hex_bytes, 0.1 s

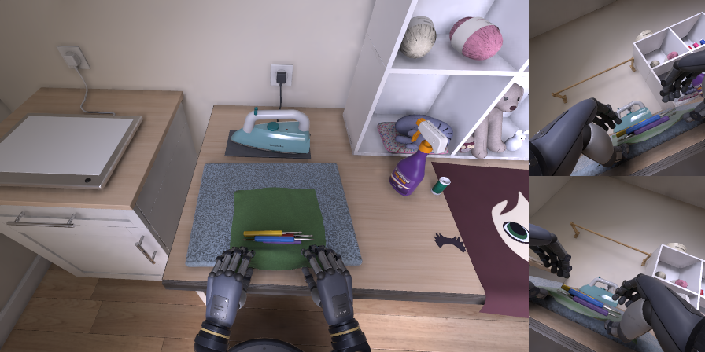R 99 575 220, -32 48 82, 0 -86 50, 36, tips 15 21 125, 21 72 126, 4 72 125, -13 73 122, -28 75 109. L -35 576 217, 33 47 82, -1 87 -50, 36, tips 15 -21 124, 21 -73 126, 4 -72 125, -13 -73 122, -27 -75 109. Base. Head 0 50. Camera 1369, 0 77 64, 100 0 0

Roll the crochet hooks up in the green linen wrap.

80080F7FF8008008009EE8008008008008008008008008008008008008008008008017EC7FD8008008009EF800800800800800800800800800800800800800800800800800800800800
